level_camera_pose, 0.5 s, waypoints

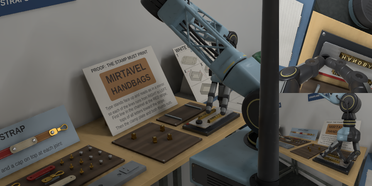R 313 760 1842, 0 100 0, -43 0 -90, 0, tips 0 -13 175, 30 126 155, 0 9 176, -30 126 155. Base. Camera 809, -2 35 94, 100 6 0
R578690710500600500457500410000t500500500i500500500m500500500r500500500 B500500500

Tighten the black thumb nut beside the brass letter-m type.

R578687711499600500457500409007m500509504
